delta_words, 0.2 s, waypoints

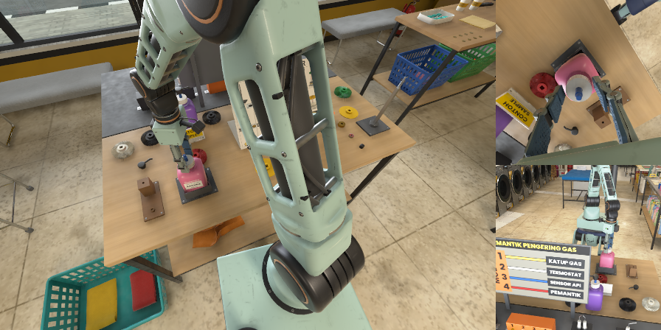R -200 534 399, 1 100 0, -2 0 -100, 56. Camera 1502, 0 82 58, 100 0 0

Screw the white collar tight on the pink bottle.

R right 0 ccw 6
